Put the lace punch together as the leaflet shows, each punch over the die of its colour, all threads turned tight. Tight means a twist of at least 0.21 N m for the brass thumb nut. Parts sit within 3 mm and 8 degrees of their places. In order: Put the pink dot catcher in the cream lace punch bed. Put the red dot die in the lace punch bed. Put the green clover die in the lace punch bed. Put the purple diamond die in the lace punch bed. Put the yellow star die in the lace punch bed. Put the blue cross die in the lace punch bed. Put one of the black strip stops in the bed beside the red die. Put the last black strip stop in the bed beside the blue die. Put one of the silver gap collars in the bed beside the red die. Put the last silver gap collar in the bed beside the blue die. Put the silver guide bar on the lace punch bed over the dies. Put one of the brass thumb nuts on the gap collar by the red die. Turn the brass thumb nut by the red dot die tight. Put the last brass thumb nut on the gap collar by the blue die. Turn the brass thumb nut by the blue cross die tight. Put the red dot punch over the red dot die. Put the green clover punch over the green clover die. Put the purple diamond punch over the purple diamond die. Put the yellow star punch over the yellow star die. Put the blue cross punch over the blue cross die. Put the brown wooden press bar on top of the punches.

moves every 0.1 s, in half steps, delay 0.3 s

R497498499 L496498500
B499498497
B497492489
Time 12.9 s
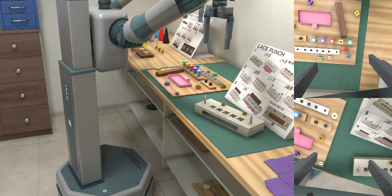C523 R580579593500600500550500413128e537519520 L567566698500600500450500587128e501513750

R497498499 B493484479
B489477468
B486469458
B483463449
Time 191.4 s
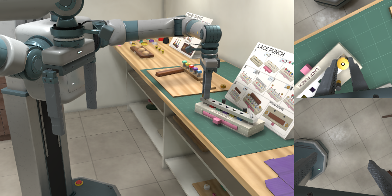C523 R461579409500600500465500406128e377518395 L565626557500600500501500600027e544565639

L498498501500534500500
L498498501500534500500
L498498501500536500500
L498498501500530500500
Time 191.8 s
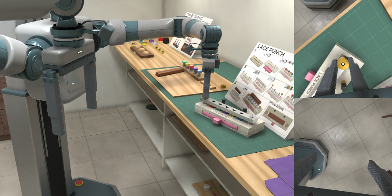C523 R461579409500600500465500406128e377518395 L565626557500600500522500598027e544565639

L498498501500524500500
L498498501500516500500
L498498501500514500500
L498498501500498500500
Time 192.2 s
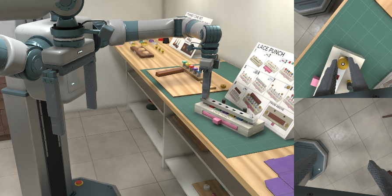C523 R461579409500600500465500406128e377518395 L565626557500600500540500592027e544565639

hold
hold
hold
hold
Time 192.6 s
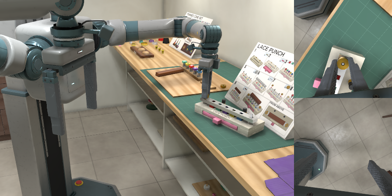C523 R461579409500600500465500406128e377518395 L565626557500600500544500590027e544566639

L498498501500506500500
L498498501500512500500
L498498501500518500500
L498498501500516500500
hold
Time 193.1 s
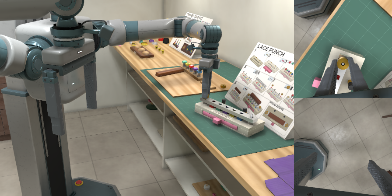C523 R461579409500600500465500406128e377518395 L565626557500600500543500590027e544566639

hold
hold
L498498501500504500519
hold
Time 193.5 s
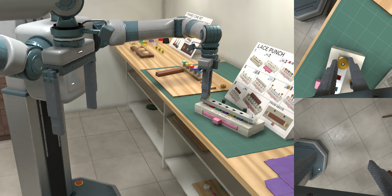C523 R461579409500600500465500406128e377518395 L565626557500600500550500587027e544566639

hold
hold
L499494503
L499472503
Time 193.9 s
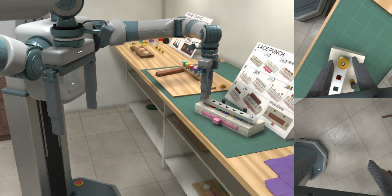C523 R461579409500600500465500406128e377518395 L565626556500600500551500586046e544566638

L503448508500496500500
L510442524499478498500
L521454546499456498500
L531478565500440500500
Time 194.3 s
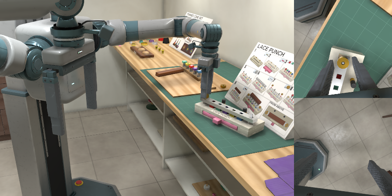C523 R461579409500600500465500406128e377518395 L565624557500600500551500586046e544565638

L538496575500432500500
L541508581500428500500
L541512581500426500500e474502552
L541512581500428500500
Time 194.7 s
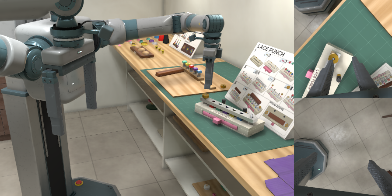C523 R461579409500600500465500406128e377518395 L569617564500600500528500596046e542562643

L541512581500428500500
L541514581500428500500
L542514582500428500500
L541512581502428499500
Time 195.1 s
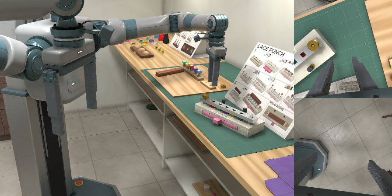C523 R461579409500600500465500406128e377519395 L577619578500600500484500599046e538562652

L541512581502428499500
L541512581502428499500
L541512581500428500500
L541512581499428498500
